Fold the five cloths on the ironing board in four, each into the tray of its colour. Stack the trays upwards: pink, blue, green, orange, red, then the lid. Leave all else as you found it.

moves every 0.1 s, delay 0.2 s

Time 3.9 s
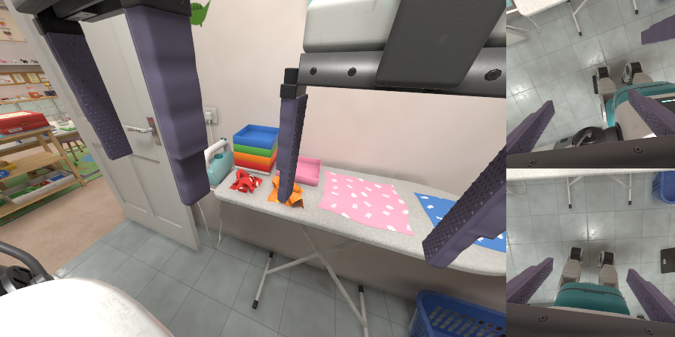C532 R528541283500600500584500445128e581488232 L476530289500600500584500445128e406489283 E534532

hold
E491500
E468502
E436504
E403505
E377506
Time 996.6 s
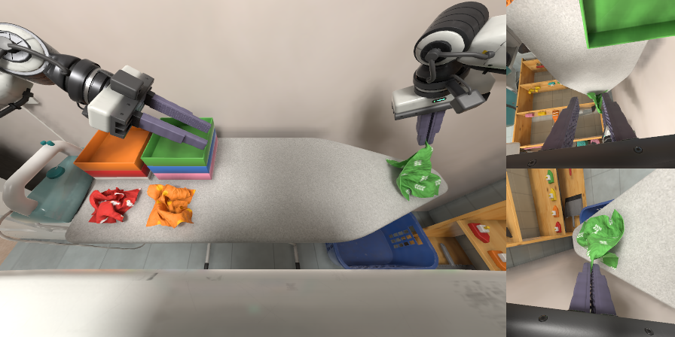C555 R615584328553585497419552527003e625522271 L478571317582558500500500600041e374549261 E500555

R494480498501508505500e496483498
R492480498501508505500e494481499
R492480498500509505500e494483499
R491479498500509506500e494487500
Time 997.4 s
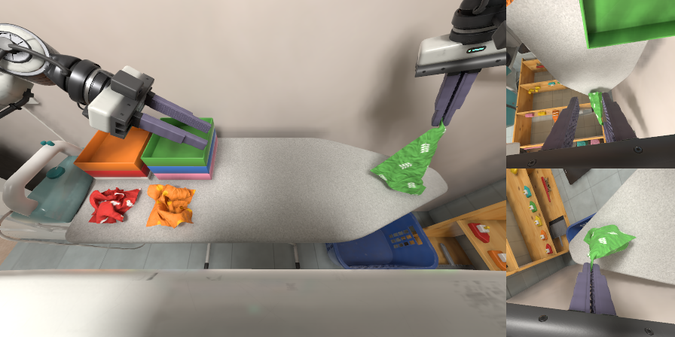C555 R607566326536592487422538550003e620509270 L478572317582558500500500600041e374549261 E500555

R484480498501511507500e493489501
R482481497500512507500e492487500
R480481497500512507500e492488500
R478481498501512507500
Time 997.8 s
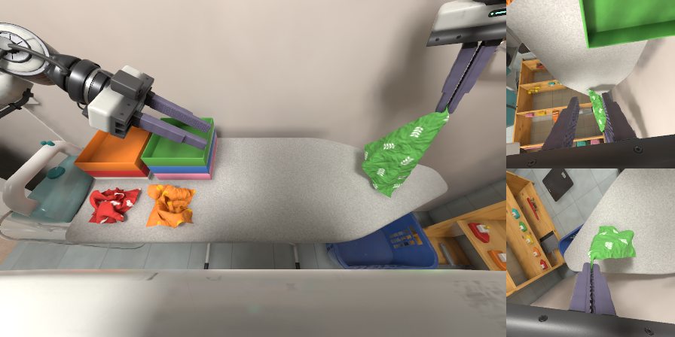C555 R601559325525595483427530561003e617504270 L478572317582558500500500600041e374549261 E500555

R476481498501512507500
R475482498501512508500
R474483498501512508500
R473485498501512507500
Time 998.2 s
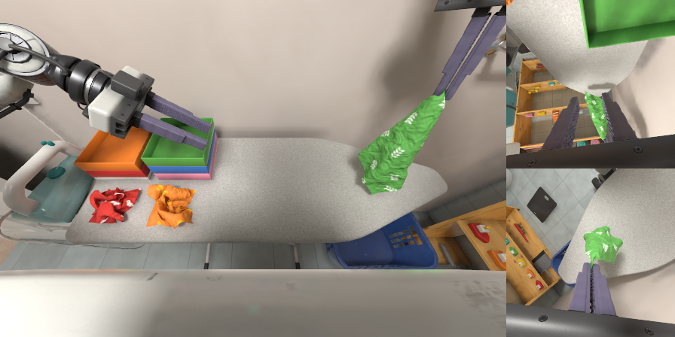C555 R589550324509598481438521576003e615501271 L478572317582558500500500600041e374549261 E500555

R472487498501512507500
R472488498501511508500
R473489498501511508500
R473490498501511507500
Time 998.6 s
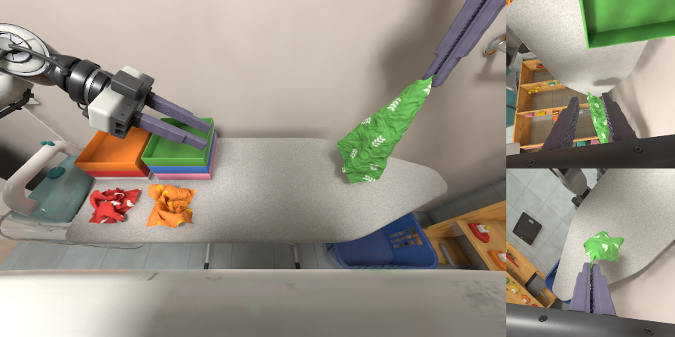C555 R577544323495598482450513586003e613499271 L478572317582558500500500600041e374549261 E500555

R473491498501510506500e497494497
R472492499501510507500e497494497
R472492499501510507500
R472493498500510507500
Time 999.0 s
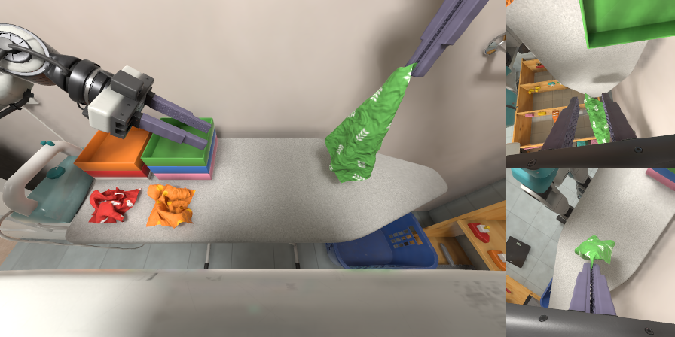C555 R565540322483597486464507593003e612497270 L478572317582558500500500600041e374549261 E500555

R472493499500510506500
R472494499501510506500
R472495499501509506500
R474495500501509506500
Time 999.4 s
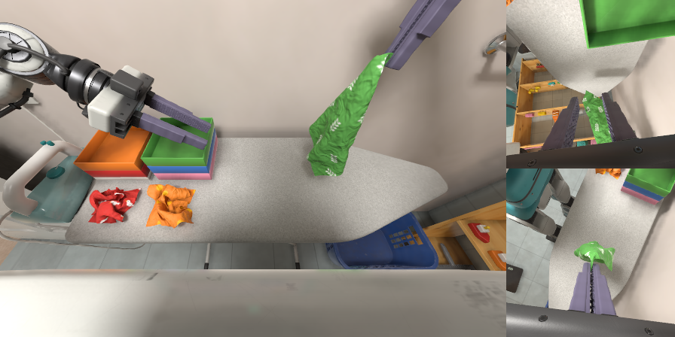C555 R554537322474596489476505597003e611495269 L478571317582558500500500600041e374549261 E500555

R475496500501509506500
R476496500501508506500
R477497500501507505500
R478497500501506504500
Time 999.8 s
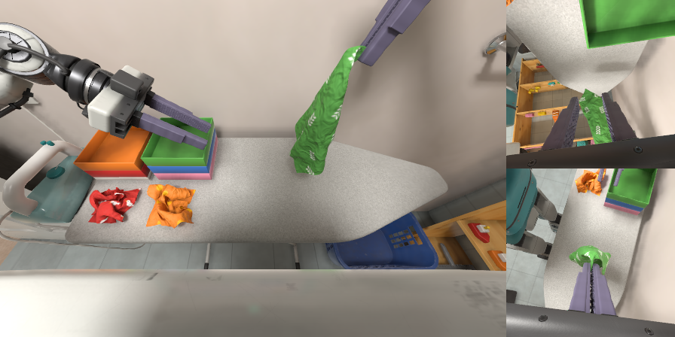C555 R541535322464593495490501599003e611494269 L478571317582558500500500600041e374549261 E500555

R479498500500505504500
R480498500500505504500
R482499500501504503500
R489499500501502502500
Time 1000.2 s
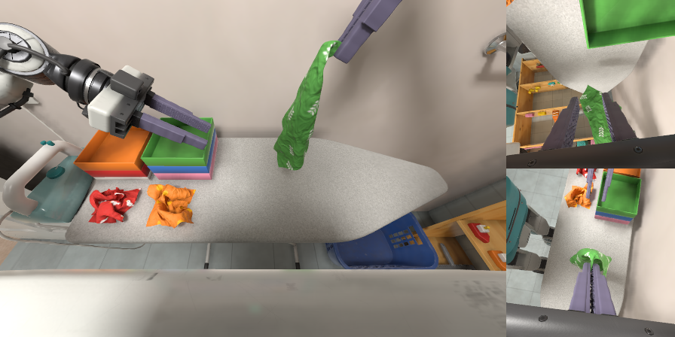C555 R532534322459591499498501600003e609493269 L478571317582558500500500600041e374549261 E500555

R496500500500501501500
hold
hold
hold
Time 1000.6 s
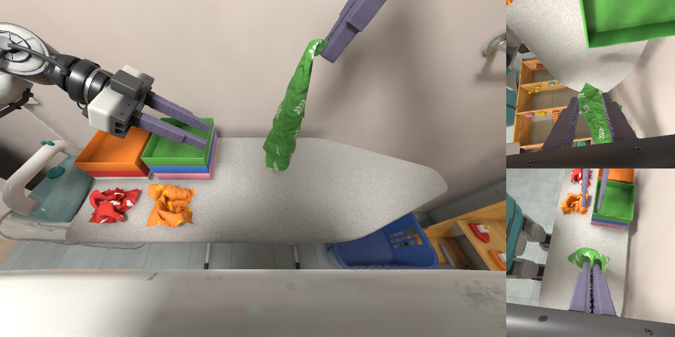C555 R530534322458591500500500600003e609493269 L478571317582558500500500600041e374549261 E500555

hold
hold
hold
hold
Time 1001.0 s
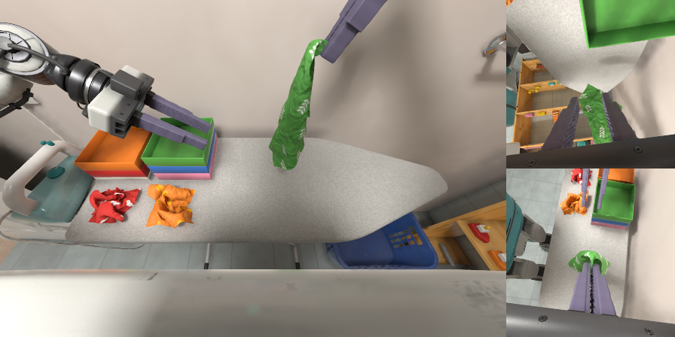C555 R530534322458591500500500600003e609493269 L478571317582558500500500600041e374549261 E500555

hold
hold
hold
hold
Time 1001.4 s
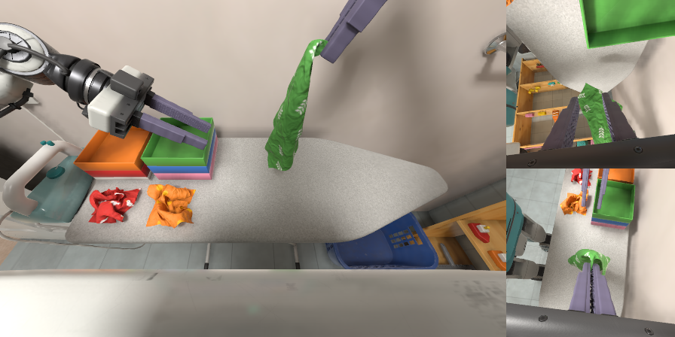C555 R530534322458591500500500600003e609493269 L478571317582558500500500600041e374549261 E500555

hold
hold
hold
hold
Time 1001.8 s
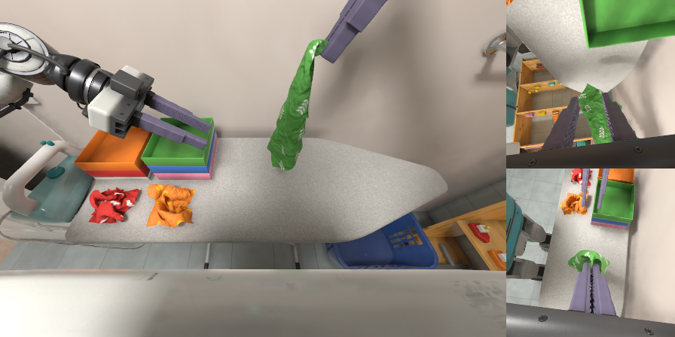C555 R530534322458591500500500600003e609493269 L478571317582558500500500600041e374549261 E500555

hold
hold
hold
hold
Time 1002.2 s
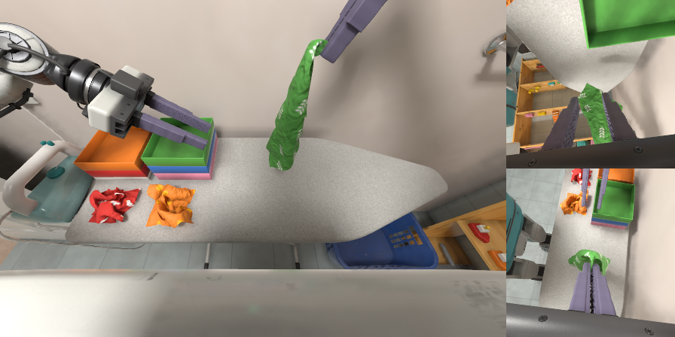C555 R530534322458591500500500600003e609493269 L478571317582558500500500600041e374549261 E500555

hold
hold
hold
hold
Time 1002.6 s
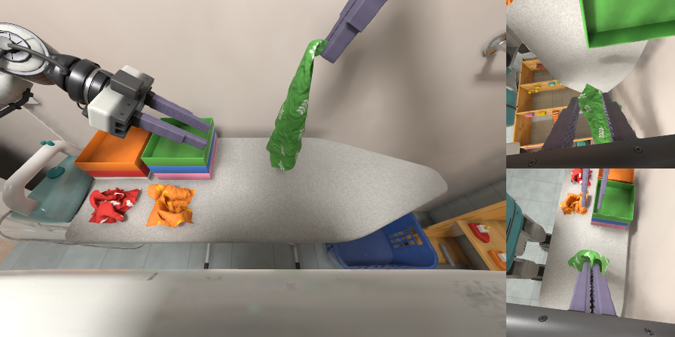C555 R530534322458591500500500600003e609493269 L478571317582558500500500600041e374549261 E500555

hold
hold
hold
hold
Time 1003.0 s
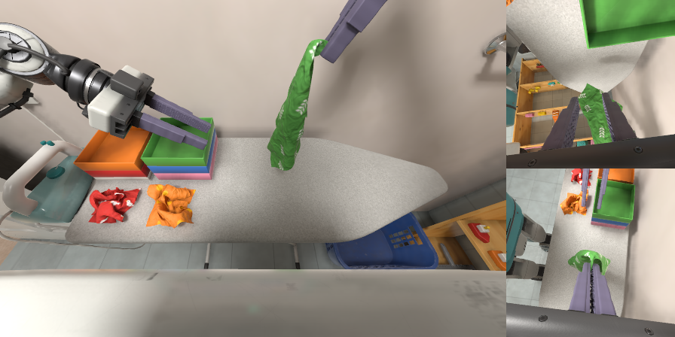C555 R530534322458591500500500600003e609493269 L478571317582558500500500600041e374549261 E500555

hold
hold
hold
hold
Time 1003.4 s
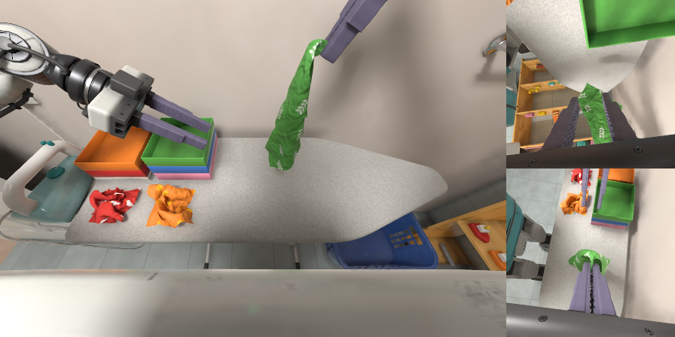C555 R530534322458591500500500600003e609493269 L478571317582558500500500600041e374549261 E500555

hold
hold
R500499500503496500500e500498498
R500499500505491501500 L500500500500500499500
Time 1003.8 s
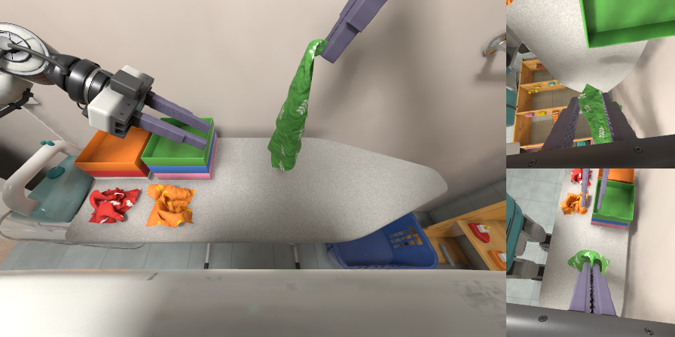C555 R530534322458591500500500600003e609493269 L478571317582558500500500600041e374549261 E500555

R500499500506489501500
R501499500506489501500 L500499500500500499500
R501499500506488502500 L500499501500500499500
R500499500506488502500 L500500501500500499500
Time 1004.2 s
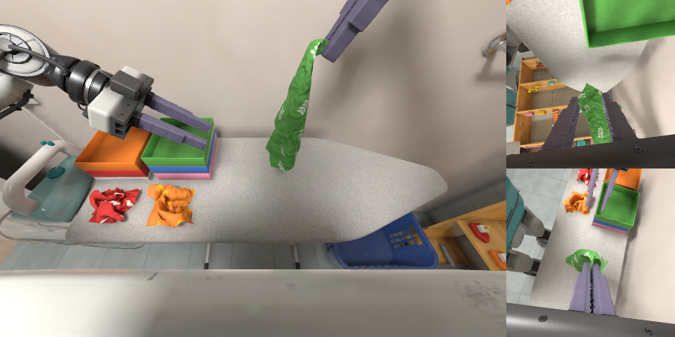C555 R530534322456590501485492598003e610494269 L478571317582557500500500600041e374549261 E500555

R500499501507487501500 L500500500500500498500
R500499500507487501500 L500500500
R500499500507487502500 L500500500500500499500
R500500500508487502500 L500500500500500499500
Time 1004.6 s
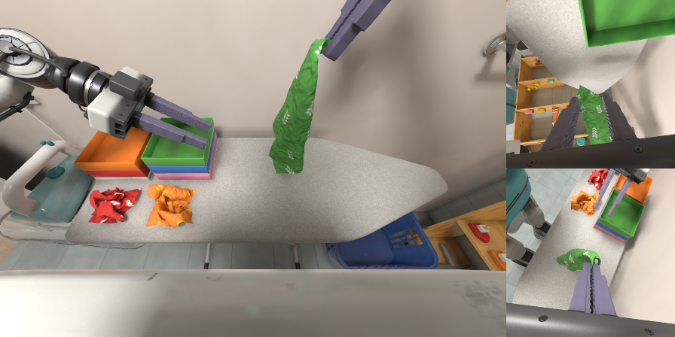C555 R531533322454589501464480591003e612496270 L478571317584555500500500600041e374550261 E500555

R500499500508486502500 L500500501500500499500
R500499500507486502500 L500500501500500498500
R500499500507486502500
R500500500508485502500 L500499500500500499500
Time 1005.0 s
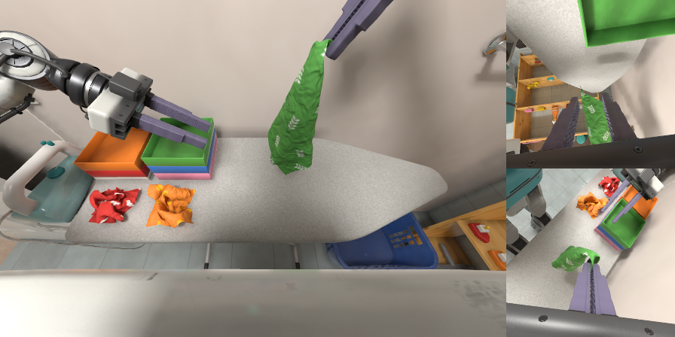C555 R531533322451587501447469579003e613499271 L478571317585553500500500600041e374550260 E500555

R500499500508485502500 L500499500500500498500
R500499500508485502500e502503501
R500500500509485502500 L500499501500500499500
R500500499509485502500 L500499501500500498500
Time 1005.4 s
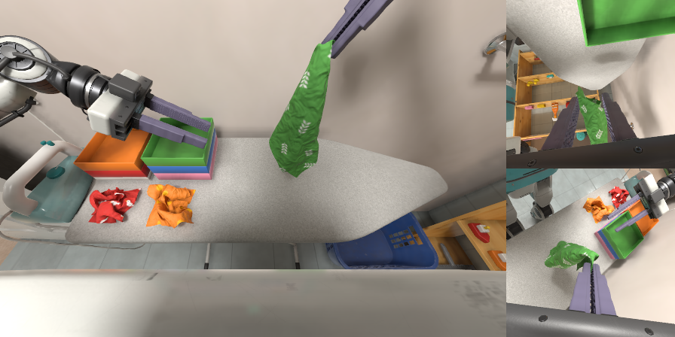C555 R531533322448585500432458560003e615502271 L478571317586551500500500600041e374551259 E500555

R500499500510485503500 L500500501500500498500
R500499501511486504500 L500500501500500498500
R499499501511487505500 L500499501500500498500
R499499500511487505500 L500499501500500498500
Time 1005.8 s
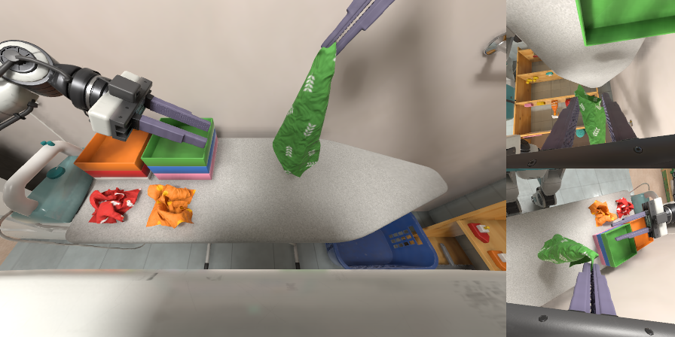C555 R531533322444583502424448539003e617505271 L478571318587549500500500600041e374551259 E500555

R499500500512487505500 L500499501500500497500
R499499500512486505500 L500500500500500497500
R499499500512486505500 L500500500500500498500
R499499500511487504500 L500499501500500498500
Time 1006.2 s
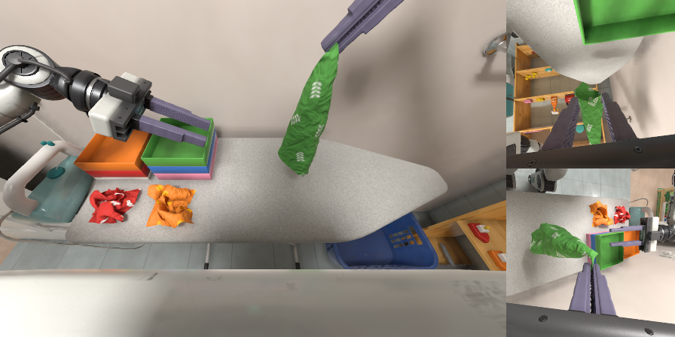C555 R530532322438578504423438513003e621510270 L478571318589545500500500600041e373552258 E500555

R500500501506493503500
R500500500502498501500
hold
hold
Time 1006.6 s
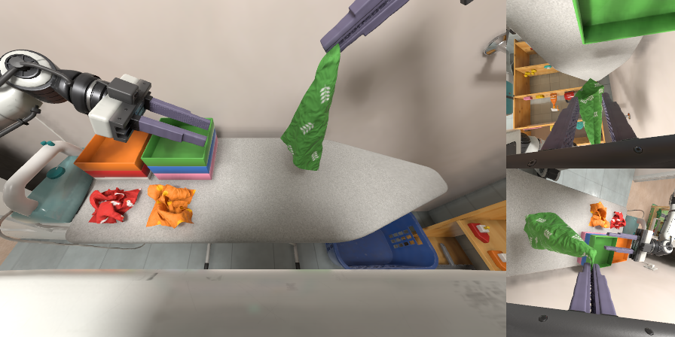C555 R530532322434575504425434497003e622513270 L478570318590544500500500600041e373552258 E500555

hold
hold
R500500500505494502500 L500500500500500499500
R499499500510488504500 L500500500500500498500
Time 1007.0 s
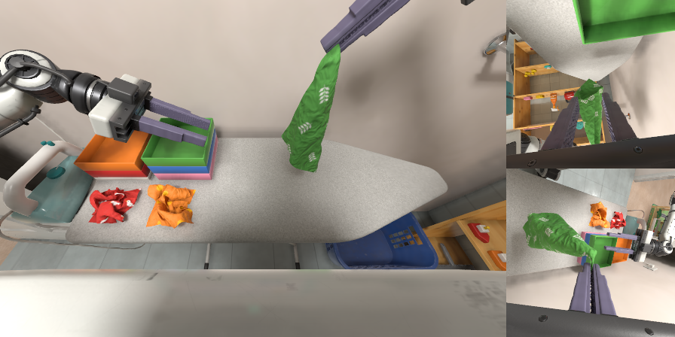C555 R530532322434575504425434496003e622512270 L478570318590544500500500600041e373552258 E500555

R499499500512486505500 L500500501500500497500
R499499500512486505500 L500499501500500497500
R499499500511486505500 L500499501500500498500
R499499500511487505500e504507498 L500499501500499498500
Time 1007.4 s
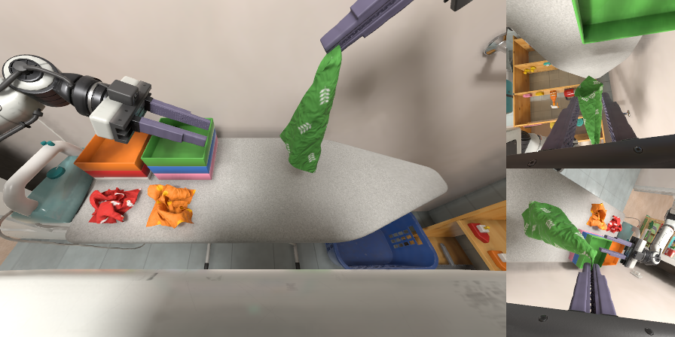C555 R530532322428570503432432472003e624517270 L478570318592540500500500600041e373553257 E500555

R500500500512488505500 L500499501500500498500
R500499499513488505500 L500499501500500498500
R499499500514490506500 L500500501500500498500
R499499501514491506500 L500500501500500498500
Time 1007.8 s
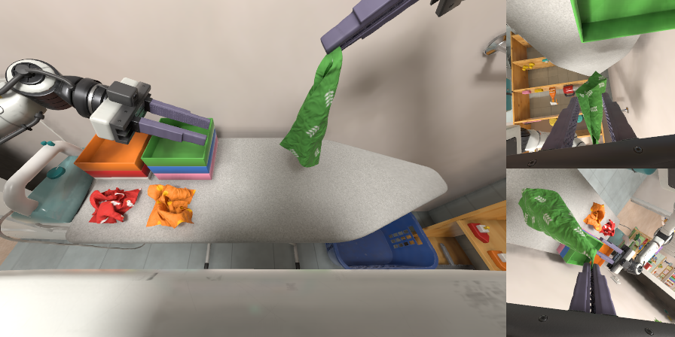C555 R529531322422563501447436445003e626520269 L478570319593537500499500600041e373554257 E500555

R499500500514491505500 L501499501500500498500
R499499500515492505500 L501500501500500498500
R499499500515492506500 L500500500500500498500
R500499500514492506500 L500499500500500498500
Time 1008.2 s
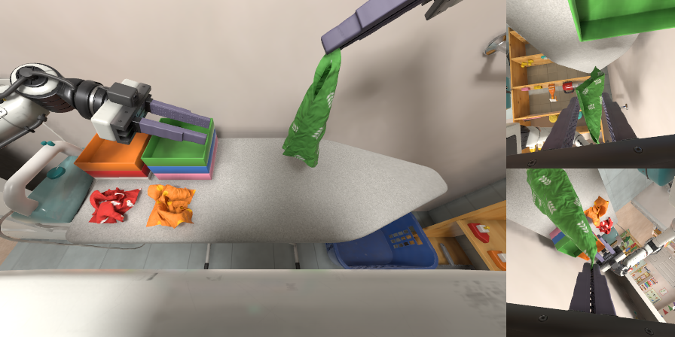C555 R529531322418557504459445428003e628525267 L478570319594535500499500600041e373555257 E500555

R499499500513492505500 L501499501500500498500
R499499500513493505500 L501500501500500498500
R499499501513493505500 L501500500500500498500
R500500500513493505500 L501499500500500498500
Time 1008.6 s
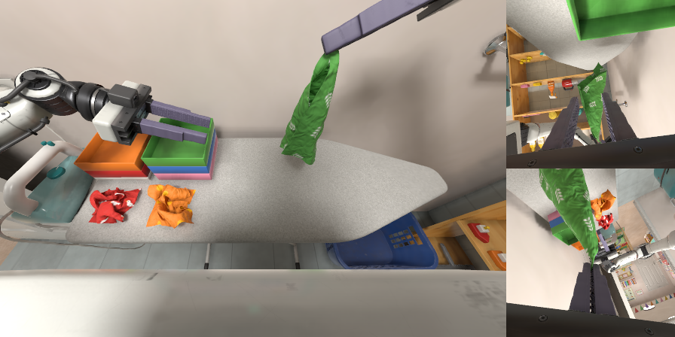C555 R529531322412548505474461412003e630529265 L478570319595531500499500600041e373556257 E500555

R500500500513493505500 L501499501500500498500
R500500499512493505500
R499499500512493505500 L500500500500500499500
R499499500511493504500e501504499 L500499500500500498500
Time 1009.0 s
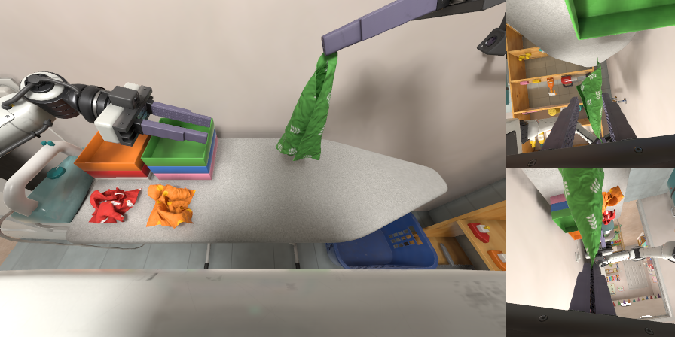C555 R529531322409541504484475404003e631533264 L479569320596529500499500600041e373556257 E500555

R499499499511494504500 L501499501
R499500499511494504500 L501500501500500499500
R500500499510494504500 L501500501500500499500
R500499500509495504500 L500500501500500498500
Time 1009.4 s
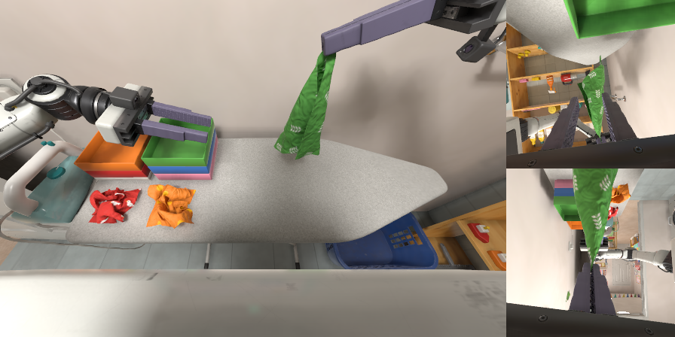C555 R528531322406534502495491401003e632535264 L479569320596527500500500600041e374557257 E500555

R500500500506497502500 L500500500
hold
hold
L500500500
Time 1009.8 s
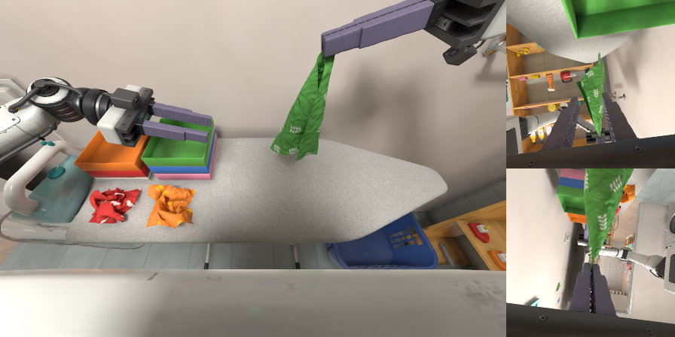C555 R528530322405531500500500400003e632537264 L479569320597526500500500600041e374558256 E500555

hold
hold
hold
hold
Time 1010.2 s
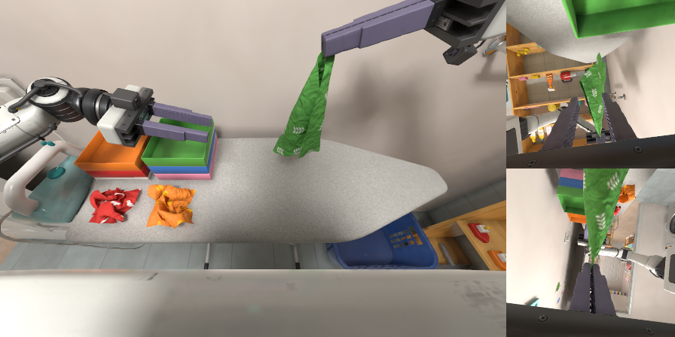C555 R528530322405531500500500400003e632537264 L479569320597526500500500600041e374557256 E500555

hold
hold
hold
hold
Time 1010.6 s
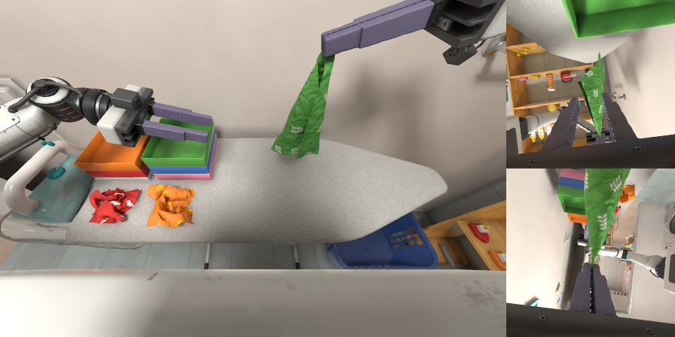C555 R528530322405531500500500400003e632537264 L479569320597526500500500600041e374557256 E500555

hold
hold
hold
hold
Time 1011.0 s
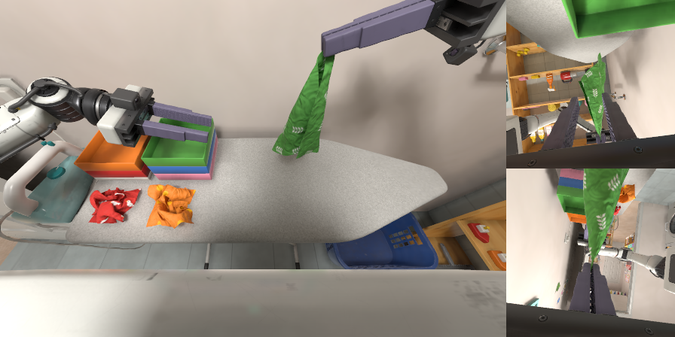C555 R528530322405531500500500400003e632537264 L479569320597526500500500600041e374557256 E500555

hold
hold
hold
hold
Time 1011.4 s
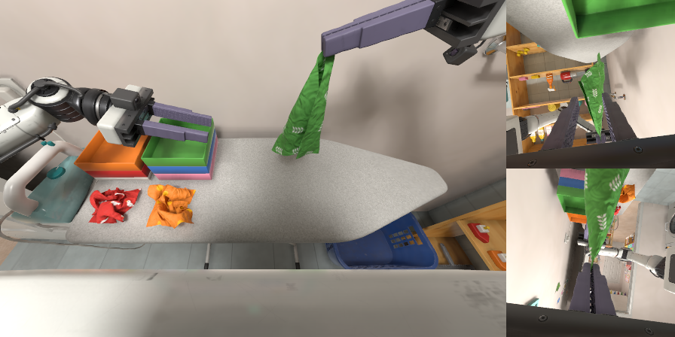C555 R528530322405531500500500400003e632537264 L479569320597526500500500600041e374557256 E500555

hold
hold
hold
hold
hold
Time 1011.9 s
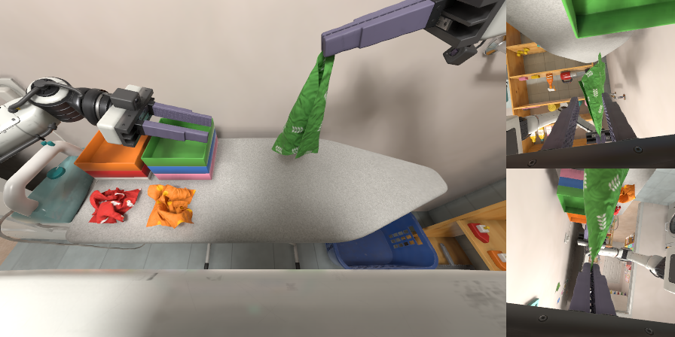C555 R528530322405531500500500400003e632537264 L479569320597526500500500600041e374557256 E500555

hold
hold
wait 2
R500499501500502500500 L505500500
R501497502500504500500 L509499499500500499500
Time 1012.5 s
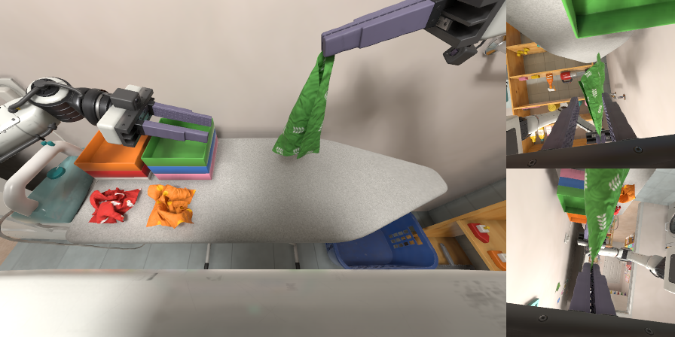C555 R528530322405531500500500400003e632537264 L479569320597526500500500600041e374557256 E500555

R502496502500506500500 L512499498
R502496502500506500500 L513500498500500499497
R502496503500506500500 L514500499500500498500
R502496504500507500500 L514499499500500498500
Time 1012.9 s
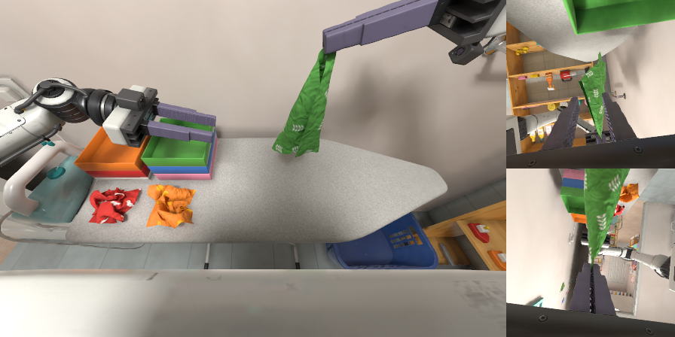C555 R529529322405531507492500400003e633536261 L484569320597524500500500600041e375559258 E500555

R502496503500508500500 L514499499500500498500
R502495502500508501500 L514499498500500498495
R502496503500508500500 L515500499
R502496504500507500500 L516500499500500498500
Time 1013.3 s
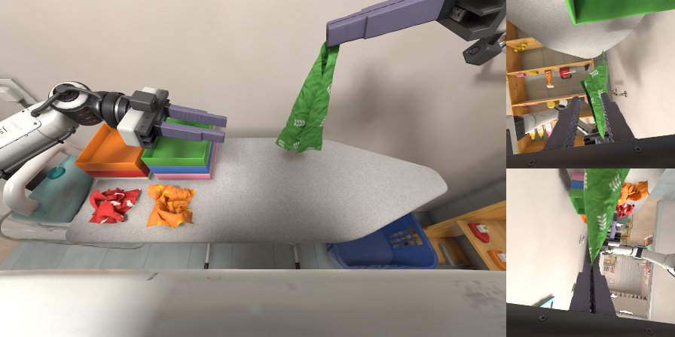C555 R530527324407531518481500402003e635536257 L490569319598521500500500600036e377561261 E500555

R503495504500507500500 L516499499
R503496503500508500500 L515500498500500498500
R502496503500508500500 L515499498
R502495503500508500500 L515499498500500498496
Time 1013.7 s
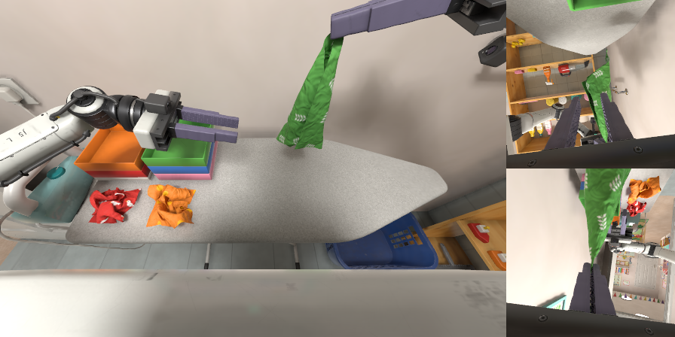C555 R531525325409531527472500404003e636535253 L496568318598519500500500600036e379563264 E500555

R503496503500507500500 L515499499
R503496503500507500500 L514500499500500498500
R503496503500507500500 L513499498
R502496503501506500500 L512500498500500499500
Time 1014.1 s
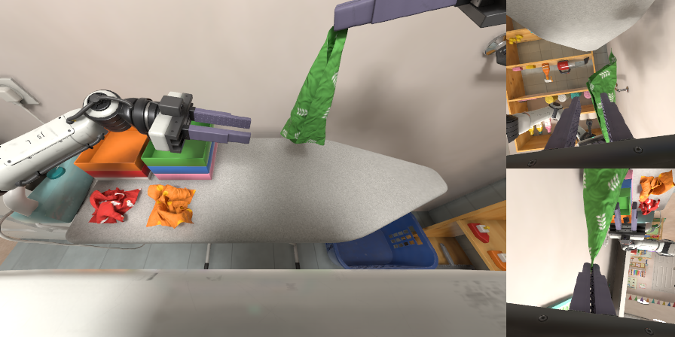C555 R532524326413531537461500408003e637534251 L503568318599517500500500600032e382566267 E500555

R502496502500506500500 L512499499500499499500
R502497502500505500500 L510499500500499499500e503500505
R501497501500503500500 L506499500500500499500e501499503
L502500500
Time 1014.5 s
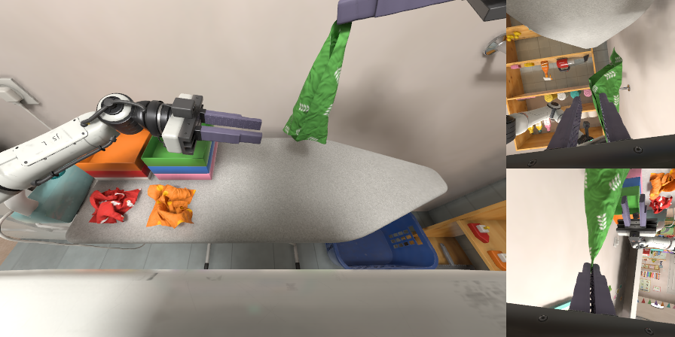C555 R533522328417531546452500412003e638533249 L508568317599515501499500600032e384566269 E500555

hold
hold
hold
hold
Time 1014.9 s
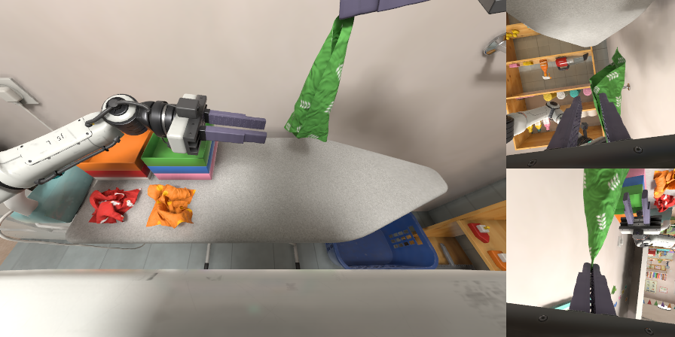C555 R533521328417531547451500413003e638533249 L509568317599514500500500600032e385566270 E500555

hold
hold
hold
hold
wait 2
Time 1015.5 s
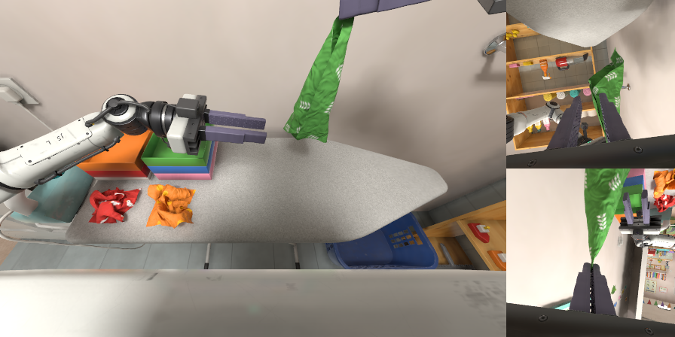C555 R533521328417531547451500413003e638533249 L509568317599514500499500600032e385566270 E500555

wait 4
L504500500499500500497
L509501500498500500500
L512501500497499500500
L513501500496499500500
L514500499496499500500
